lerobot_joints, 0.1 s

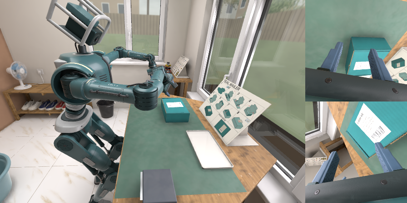R joints 90 28 -87 103 -114 54 -53, 535 32 992, 50 51 -70, -49 -50 -71, 70. L joints 113 70 -115 102 -71 65 -70, 483 315 954, 23 -34 -91, 96 -6 26, 50. Torso joints 347. Base. Camera 292 -807 1329, 13 89 -44, 99 -13 3
{"right_j1.pos": 90.3, "right_j2.pos": 28.1, "right_j3.pos": -87.4, "right_j4.pos": 102.8, "right_j5.pos": -114.5, "right_j6.pos": 53.8, "right_j7.pos": -53.2, "right_grip.pos": 63, "left_j1.pos": 113.4, "left_j2.pos": 70.3, "left_j3.pos": -114.8, "left_j4.pos": 101.6, "left_j5.pos": -71.4, "left_j6.pos": 64.6, "left_j7.pos": -70.0, "left_grip.pos": 45, "t1.pos": 347.0, "forward.pos": 0.0, "left.pos": 0.0, "turn_left.pos": 0.0}

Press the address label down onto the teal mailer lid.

{"done": true}
